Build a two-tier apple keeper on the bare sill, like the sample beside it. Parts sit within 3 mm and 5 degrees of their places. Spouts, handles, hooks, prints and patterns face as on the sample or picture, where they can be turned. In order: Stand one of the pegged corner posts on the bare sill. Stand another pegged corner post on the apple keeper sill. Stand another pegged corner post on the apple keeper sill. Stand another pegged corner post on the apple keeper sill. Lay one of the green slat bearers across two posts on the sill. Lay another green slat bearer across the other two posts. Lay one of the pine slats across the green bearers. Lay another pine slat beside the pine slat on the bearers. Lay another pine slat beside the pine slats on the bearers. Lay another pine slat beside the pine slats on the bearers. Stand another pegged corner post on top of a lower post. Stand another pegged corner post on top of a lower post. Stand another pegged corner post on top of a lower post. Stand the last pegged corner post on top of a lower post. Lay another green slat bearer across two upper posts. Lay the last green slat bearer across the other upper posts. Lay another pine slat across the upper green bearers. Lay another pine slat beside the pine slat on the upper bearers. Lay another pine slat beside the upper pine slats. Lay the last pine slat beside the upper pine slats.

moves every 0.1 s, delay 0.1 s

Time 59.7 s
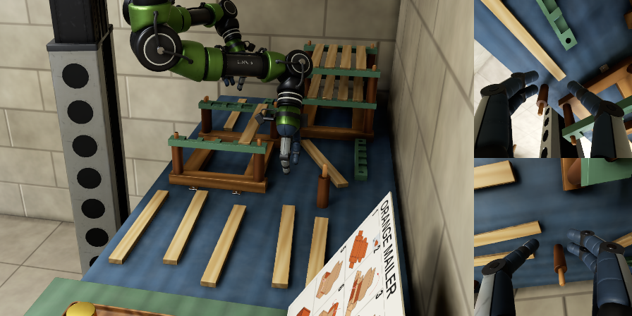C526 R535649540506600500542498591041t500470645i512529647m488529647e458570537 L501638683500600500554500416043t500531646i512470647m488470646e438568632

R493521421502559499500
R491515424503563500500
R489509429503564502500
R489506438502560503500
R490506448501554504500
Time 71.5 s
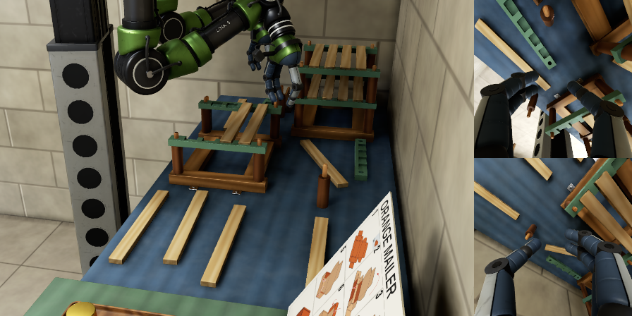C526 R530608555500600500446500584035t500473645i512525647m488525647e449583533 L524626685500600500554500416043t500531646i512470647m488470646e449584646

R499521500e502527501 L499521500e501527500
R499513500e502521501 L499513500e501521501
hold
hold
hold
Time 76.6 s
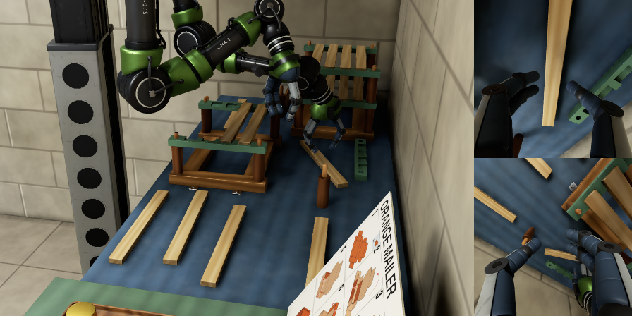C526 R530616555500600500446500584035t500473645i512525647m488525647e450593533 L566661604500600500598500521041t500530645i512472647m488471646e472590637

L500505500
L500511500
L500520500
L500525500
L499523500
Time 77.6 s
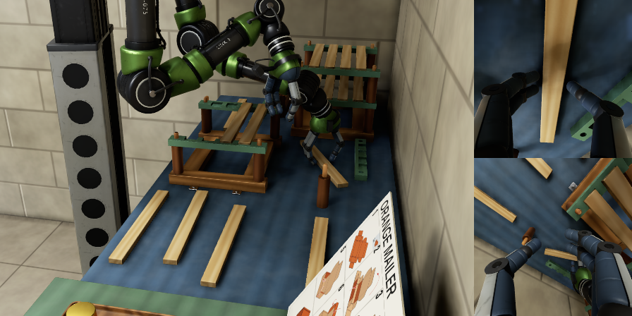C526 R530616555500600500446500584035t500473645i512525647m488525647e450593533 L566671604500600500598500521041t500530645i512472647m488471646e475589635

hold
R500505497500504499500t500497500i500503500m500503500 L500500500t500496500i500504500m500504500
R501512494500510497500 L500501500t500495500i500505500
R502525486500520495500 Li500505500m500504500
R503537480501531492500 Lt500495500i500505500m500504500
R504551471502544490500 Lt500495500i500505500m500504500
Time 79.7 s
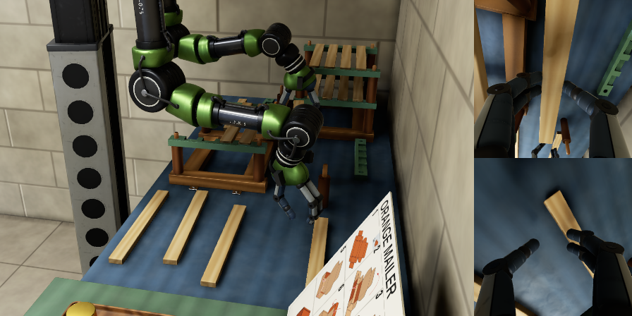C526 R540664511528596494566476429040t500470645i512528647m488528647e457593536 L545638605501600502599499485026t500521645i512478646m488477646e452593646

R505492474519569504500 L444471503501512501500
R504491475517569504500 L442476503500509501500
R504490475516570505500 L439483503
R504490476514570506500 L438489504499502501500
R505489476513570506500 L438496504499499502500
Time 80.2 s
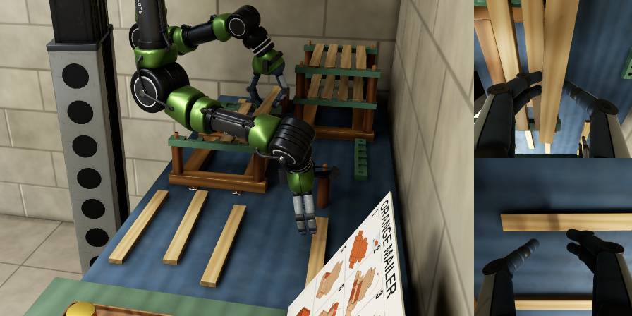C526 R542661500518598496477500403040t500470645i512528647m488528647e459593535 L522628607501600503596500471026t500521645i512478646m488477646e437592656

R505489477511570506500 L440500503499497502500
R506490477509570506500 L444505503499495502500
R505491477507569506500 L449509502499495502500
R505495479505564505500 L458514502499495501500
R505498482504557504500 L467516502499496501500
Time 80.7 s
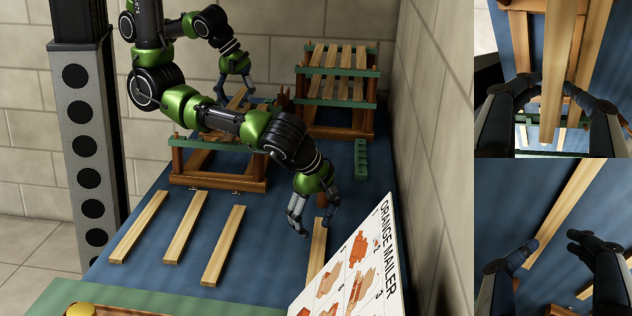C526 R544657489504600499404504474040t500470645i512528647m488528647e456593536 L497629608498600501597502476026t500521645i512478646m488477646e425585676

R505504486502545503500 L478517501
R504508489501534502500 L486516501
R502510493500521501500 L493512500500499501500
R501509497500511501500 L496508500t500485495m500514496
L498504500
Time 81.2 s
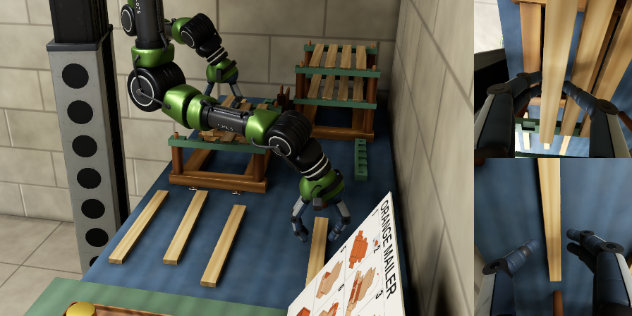C526 R545660485501600501402500520040t500470645i512528647m488528647e457593536 L492635608497600501598503479026t500521645i512478646m488478646e425583682

R499503500
hold
hold
hold
R499505500 L500502500
R499511501499501500500 L500504500
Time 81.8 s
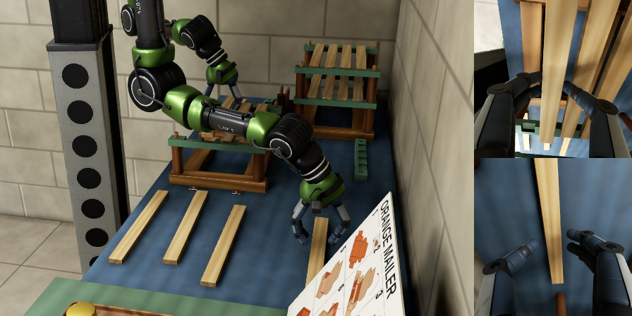C526 R545661484500600501402500521040t500470645i512528647m488528647e457593536 L491636608497600501598503479026t500521645i512478646m488478646e425583682

R500519501 L500506499499500500500
R500525501 L499507500499499499500
R500523500 L499508500499499498500
R499518500 L498507500499500496500
R499510500 L498506500499500495500
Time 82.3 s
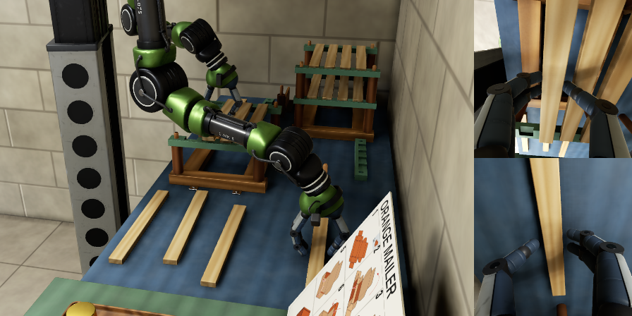C526 R545670485500600500402500522040t500470645i512528647m488528647e458593535 L492639608499600500598501480026t500521645i512478646m488478646e425583683

L498504501499500495500
L498503501
hold
hold
hold
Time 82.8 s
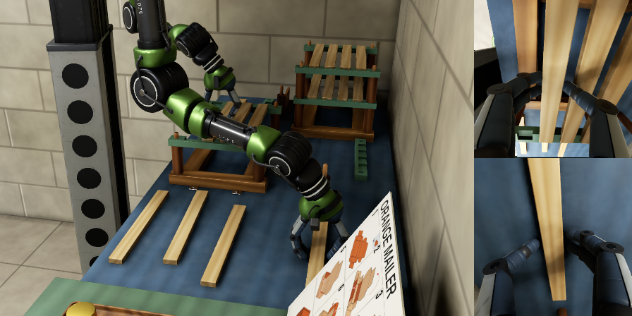C526 R545671485500600500402500522040t500470645i512528647m488528647e459593535 L491640608503600499598497480026t500522645i512478646m488478646e426582685

R500501500t500504500i500495500m500495500 Lt500489496i500511497m500510497
Rt500505500 Lt500496499i500504499m500504499
R500501500t500505500i500495500m500495500 L499499500t500501500i500499500m500499500
Rt500505500i500495500m500495500 Lt500502500i500498500m500498500
Rt500505500i500495500m500495500 L499496500t500502500i500497500m500497500
R499498500t500501500i500498500m500499500 L499492500
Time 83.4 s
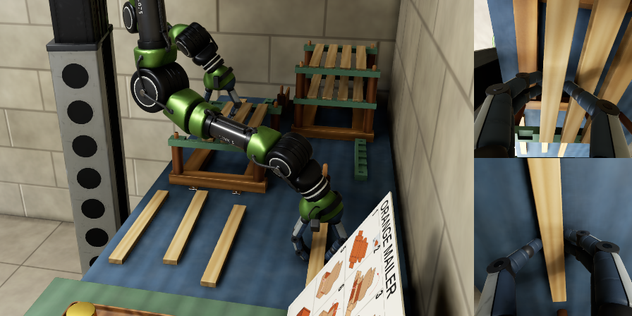C526 R545671485500600500402500522029t500476646i512522647m488523647e459593535 L491640608503600499598497480031t500524645i512476646m488476646e426582685

R499494500t500506498i500495498m500495498 L499485501i500499500m500499500
R499488501500499499500t500513495i500490496m500490496 L500480502t500501500
R499480505500494498500t500518493i500487495m500486495 L502476506500497500500
R498473511500486497500m500487496 L505475512500493500500t500501500i500499500
R498470521500472494500i500487496 L510478520500487500500t500501500
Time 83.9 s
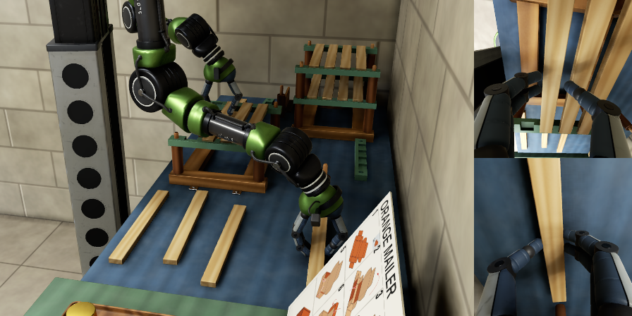C526 R545666486502600500401502516026t500478645i512522646m488522646e457593536 L492632610503600499598497482034t500526645i512475646m488475646e425581685

R496471531500459491500 L514482528500483501500
R495474540499447488500 L517488534500479501500
R495476545497439486500 L519492539500477501500
R495478548495435484500 L521495542500475501500
R494480549493433483500 L522496544501473501500
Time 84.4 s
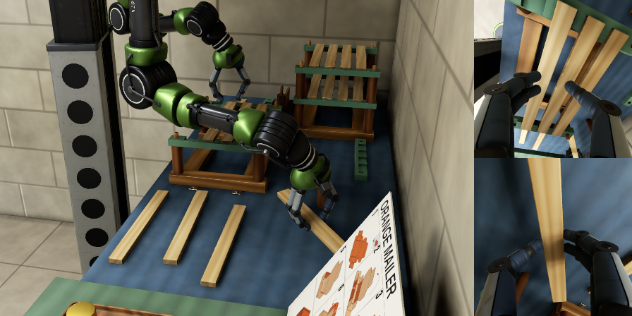C526 R544657499514599502411513456026t500478645i512522646m488522646e452593540 L498627621502600499600498507035t500526645i512474646m488475646e417581679

R493481550491433482500 L524498545501472501500
R491482549488433481500 L525499546501471500500
R489483549486433480500 L526500549501470500500
R488483548484434480500 L527500552501469500500
R486483547481435480500 L528501554501467500500
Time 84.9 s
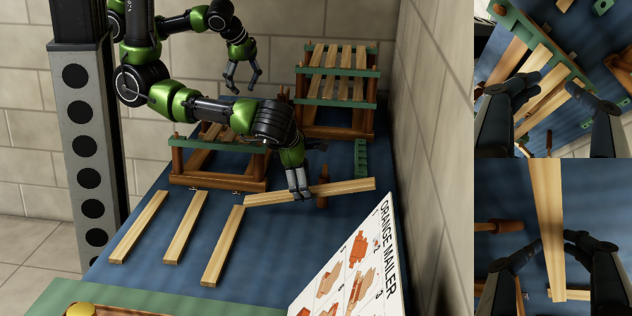C526 R541648521537593509496511401026t500478645i512522646m488522646e446593542 L510627642501600500587499549035t500526645i512474646m488475646e412585658

R485482546479436480500 L528502556501466501500
R483481545477438480500 L529503556501466500500
R481479544476439480500 L529503557502466500500
R479477542475439480500 L530503557502466500500
R477475541474440481500 L530503557503465500500
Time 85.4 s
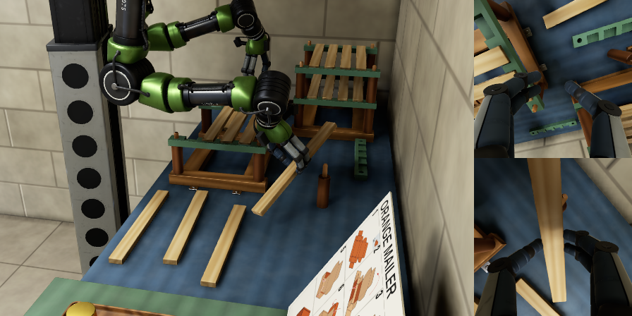C526 R535641539550585518571471436026t500478645i512522646m488522646e437591542 L522628664500600500555500584035t500526645i512474646m488475646e428591646

R476473539474441481500 L530504557503465500500
R475472538473441482500 L530505556503465500500
R473472537473442483500 L529506555503466500500
R472472537472442483500 L529506554503467500500
R472473535473443484500 L527508551504469500500
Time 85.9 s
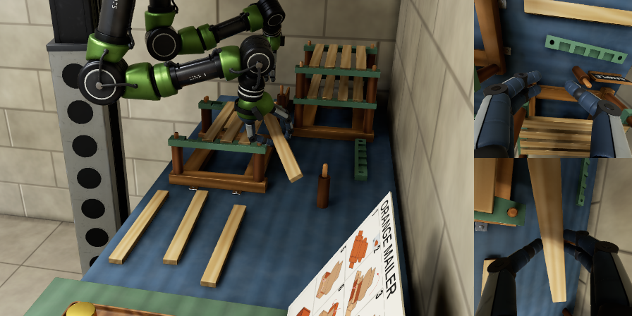C526 R525630555551581529579442521026t500478645i512522646m488522646e426588533 L534631687499600503509497600035t500526645i512474646m488475646e452593647

R471474534473444485500 L524509547504471500500
R471477533474444486500 L520513540504476499500
R471480533474444487500 L516515532503481499500
R470483534475444488500 L510516521502487499500
R469485535475443489500 L506515513502492500500
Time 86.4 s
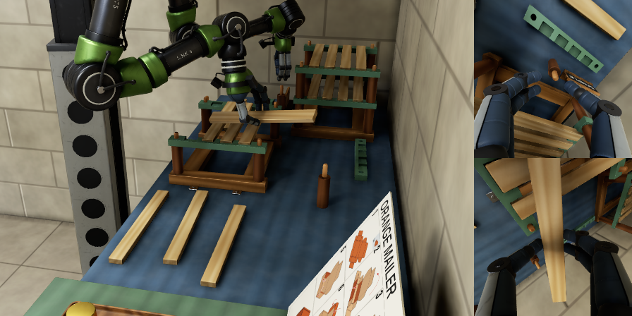C526 R514621569541584535522453586026t500478645i512522646m488522646e427586516 L543636703498600506476493597035t500526645i512474646m488475646e468592653

R467489538475441491500 L502512506501496500500
R465494541475439493500 L501508502
R461500547474438495500
R457507552474437498500
R454514557474440501500 L499500500
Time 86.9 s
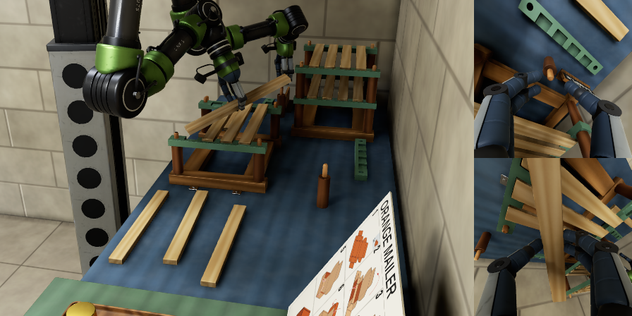C526 R499619587520594529443487581026t500478645i512522646m488522646e444589510 L544639704498600507473492596035t500526645i512474646m488475646e469591654

R454521558475445504500
R456526554477453506500
R461529548481461507500
R470529536486471506500
R479527525490480505500
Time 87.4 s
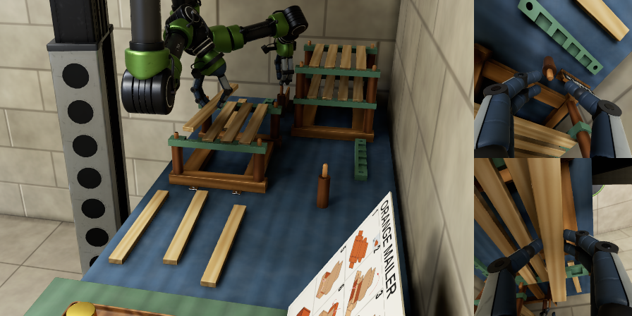C526 R483630608501600505405500531026t500478645i512522646m488522646e455593527 L544640705498600507473493596035t500526645i512474646m488475646e469591654

R487521514
R493514507498495502500
R497507502
hold
hold
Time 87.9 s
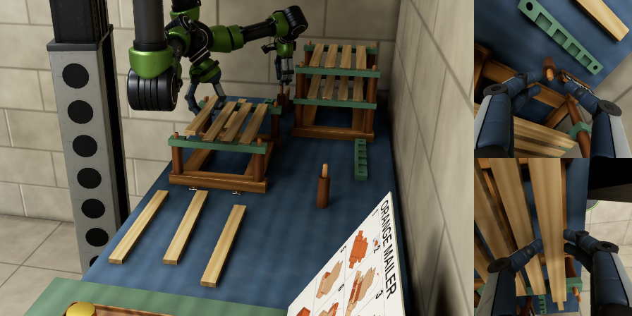C526 R480636611498600500402498522026t500478645i512522646m488522646e455593530 L544640705498600507473493596035t500526645i512474646m488475646e469591654

hold
R499500499500500500500
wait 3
R499499500 L499499498
hold
Rt500515495i500486496m500486496
hold
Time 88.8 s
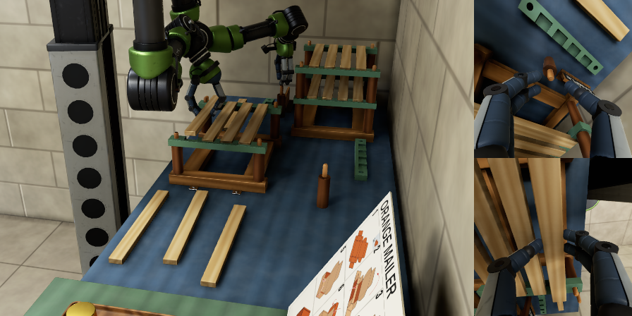C526 R480636611498600500402498522026t500478645i512522646m488522647e455593530 L544640704498600507473493596035t500526645i512474646m488475646e469591654

hold
R499501498 L499504500t500502500i500498500m500498500
R499504498 L499511500
R498506498 L499523500500499499500
R498508498 L499534499
R498507499500500499500 L499545499
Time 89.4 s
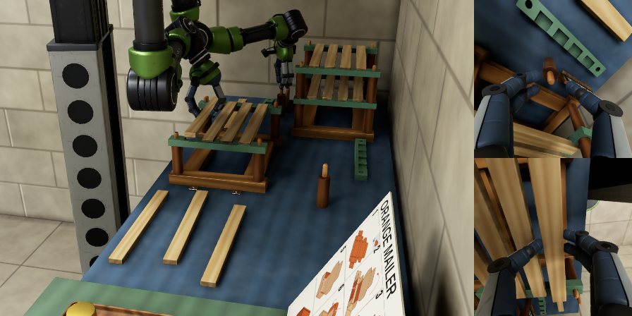C526 R480637611498600500402498522026t500478645i512522647m488522647e455593530 L544644704498600507473493596038t500528645i512472646m488473646e469591654

R498507499500500497500 L499551499
R498505499499500496500 L499549500
R498505499499500495500 L499542500
L499530499
L499520499
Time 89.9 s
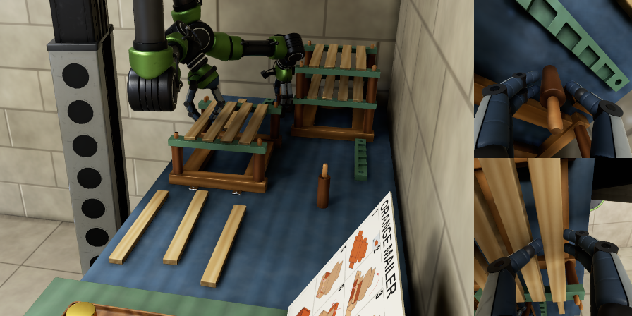C526 R479640611502600499402502522026t500478645i512522647m488522647e455593529 L544663705498600507472493596039t500528645i512472646m488473646e470591654

hold
L499504499
hold
hold
hold
Rt500508498i500493498m500493498 L499500499t500496500i500505500m500504500
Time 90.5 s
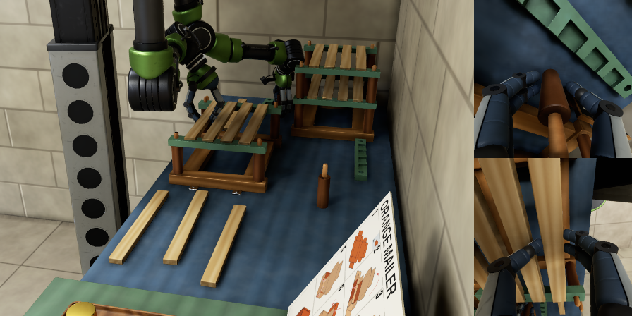C526 R479640611503600499403503522026t500478645i512522647m488522647e456593529 L544667704498600507472493596039t500528645i512472646m488473646e471591655

R499499500t500499500i500499500m500499500
Rt500499500i500502500m500502500 L499501499t500496500m500504500
R498498500t500498500i500503500m500503500 Lt500496500i500505500m500504500
R498494499 Lt500496500i500505500m500504500
R499488499 Lt500496500m500504500
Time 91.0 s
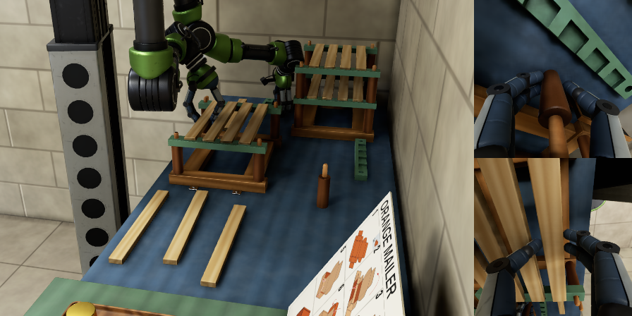C526 R479640611503600499403503522031t500475645i512524647m488524647e456593530 L544668704498600507472493596028t500523645i512478646m488478646e471591655

R501480496 Lt500496500i500505500m500504500
R503476490500501500500t500499500i500501500m500501500 L499498500t500501500i500499500m500504500
R509476477501503500500 L499495500t500496499i500503499m500503499
R516480463501505500500t500499500 L499491499t500487495i500510496m500508497
R524487447501508500500t500499500 L499484498t500479491i500516494m500514494
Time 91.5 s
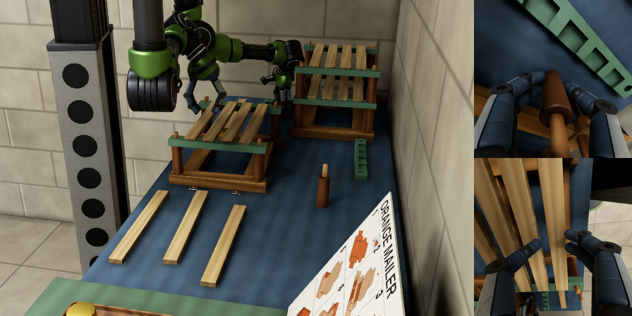C526 R482631605503600500403503525034t500474645i512525647m488525647e455593525 L544667705498600507472493596022t500521645i512481646m488481646e471591655

R530494436501509500500 L498477495500501500500t500479491i500517494m500516494
R534499429502511500500 L496471488499503500500m500517494
R535501426501511500500 L494468479499505500500i500517494
R535502428501511500500 L492466469498508500500
R534502432500511500500 L489466460497510500500
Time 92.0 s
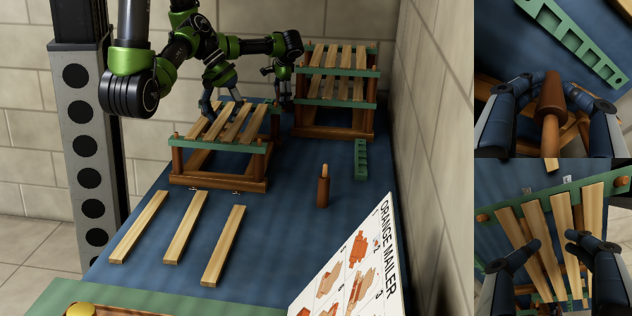C526 R494630581502600501407501537034t500473645i512525647m488525647e446589509 L543657700499600506476494597020t500519644i512481646m488481646e467592653

R533502437500511500500 L488467454497513499500
R533501441500510500500 L488467449496515499500
R532501445500510499500 L488467447497517500500
R532501446499510499500 L489467446497519500500
R533501446499510499500 L490468445498521500500
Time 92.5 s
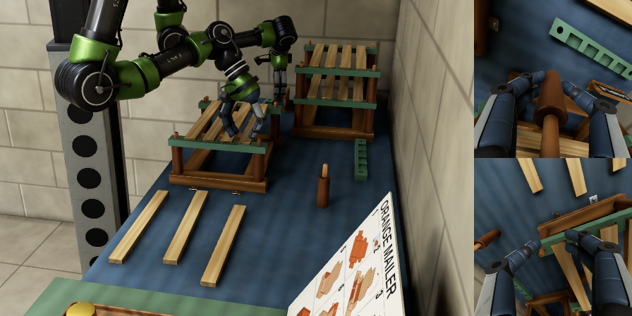C526 R508631554501600502414500551034t500473645i512525647m488525647e422584513 L538642679500600502498498600020t500519644i512481646m488481646e453593647

R534501445499510500500 L490468445498522500500
R537501441499511500500 L491469445499523500500
R540501438498511500500 L492469446499524500500
R543501433498512500500 L494472447500524500500
R544501430498513500500 L495475449500524499500
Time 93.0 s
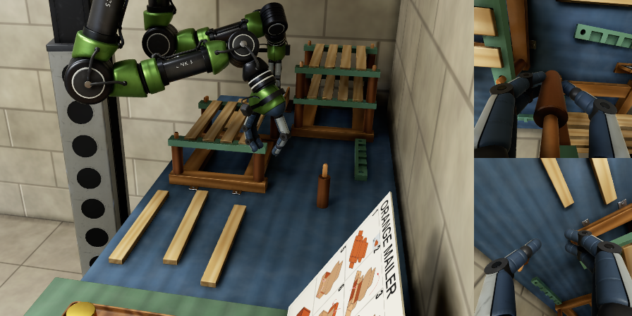C526 R523631530500600501423499563035t500473645i512525647m488525647e424588534 L534630656501600501530498596020t500519644i512481646m488481646e445593647

R545501428498514500500 L497480454501523499500
R545501427498515500500 L498485460501521499500
R545501427497515500500 L499493467500518500500
R544501427497515500500 L499501474500514500500
R543501426497516499500 L499507482500510500500
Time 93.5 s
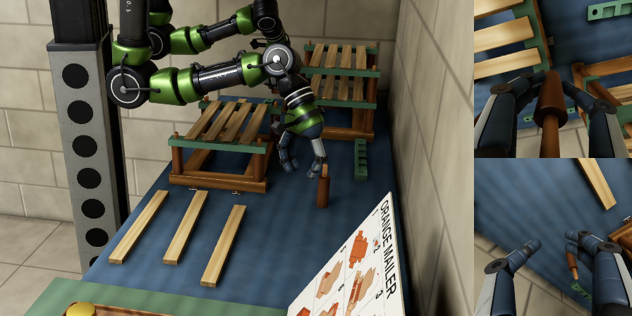C526 R539632504500600500435500576035t500473645i512525647m488525647e443592540 L534625642502600503554497584020t500519644i512481646m488481646e443593649

R542500425497517499500 L499510489
R541500425497518499500 L499510495
R540500424497519499500 L499507498
R538501424497520498500 L499504500
R535502425497521498500
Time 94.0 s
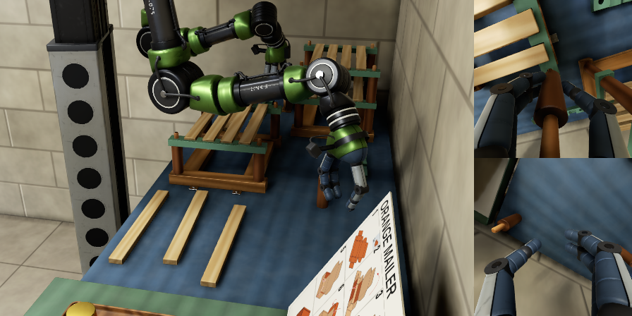C526 R555633474500600497456503590035t500473645i512525647m488525647e469592531 L534628638502600503559496581020t500519644i512481646m488481646e443593650

R531504429497521498500
R527506436497519498500
R521510449498515498500
R515513463498511498500
R508513479499507499500
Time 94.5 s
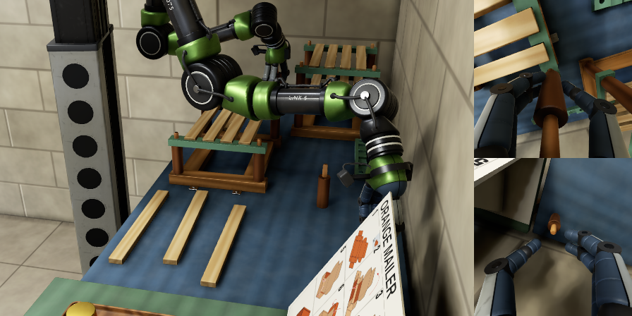C526 R567637446501600494482506598035t500473645i512525647m488525647e491584514 L534628637502600503559497581020t500519644i512481646m488481646e442593650

R504510490
R501505497 Lt500482493m500517493
hold
hold
hold
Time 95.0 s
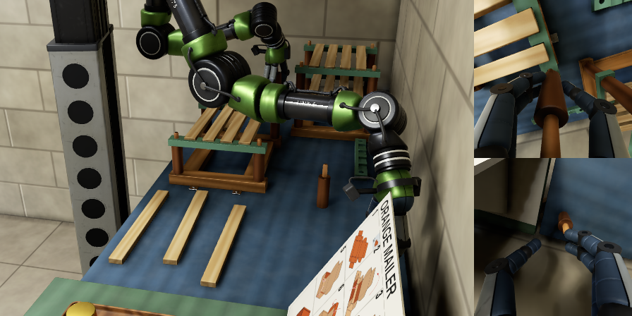C526 R568640443501600493485507599035t500473645i512525647m488525647e493582512 L534628638502600503559496581020t500519644i512482646m488481646e442593650

hold
hold
R499498502 L499500502
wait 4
R497504506499496500500t500498500i500502500m500502500 L499502501499500502500
R494511510499493499500 L498504501499500503500
R492523513498491499500 L498506500499500504500
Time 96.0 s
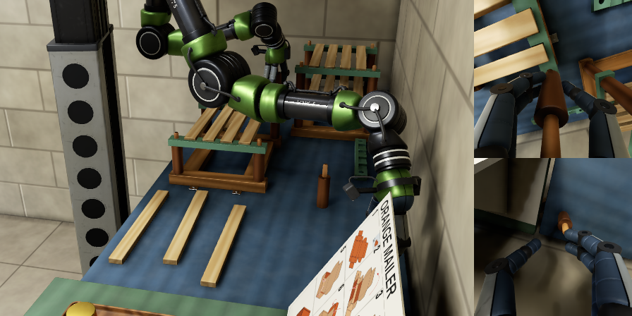C526 R568640444501600493483507598036t500473645i512526647m488526647e491583513 L534629638501600502559497581020t500519644i512482646m488481646e443593649

R492534513498491499500 L498508500
R494545510499493500500 L499511500
R496551506 L499513501
R498550503500498500500 L499516501
R499543502 L499520501
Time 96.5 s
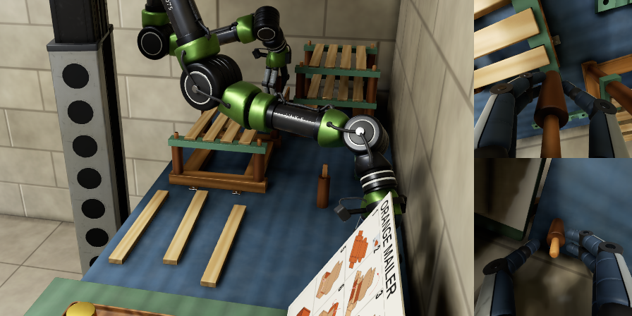C526 R566654448502600492474508596038t500472645i512527647m488527647e489585516 L533632638499600502559500581020t500519644i512482646m488482646e443593649

R499531502 L498522501
R499519502 L498522501
R499509501 L498519501t500480492m500515495
L498518502
R501501501 L498514502
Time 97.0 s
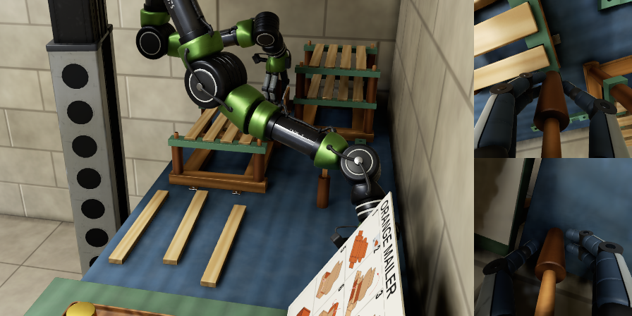C526 R565667448502600492473508596038t500472645i512527647m488527647e492583514 L534635637499600502559499581020t500519644i512482646m488482645e443593649

L498509502
L498505502
L498502501500500501500
L498502501
L498502501
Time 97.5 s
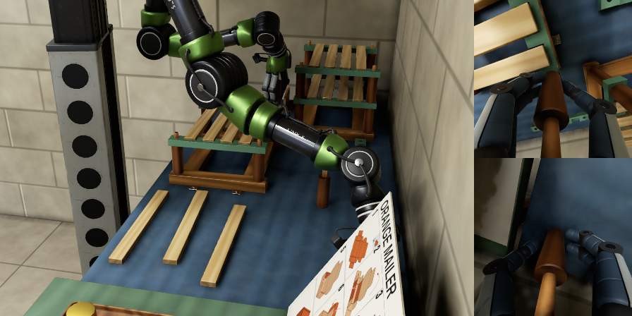C526 R566667448502600492473509596038t500472645i512527647m488527647e491583514 L534635638498600501559500581020t500519644i512482646m488482646e443593649

hold
hold
R499499500t500504500i500495500m500495500 L498502501t500490497i500509498m500508498
R499500500 Lt500499500i500501500m500501500
Rt500504500i500495500m500495500 Lt500501500i500499500m500499500
Rt500504500i500494500m500494500 L498501501t500502500i500497500m500497500
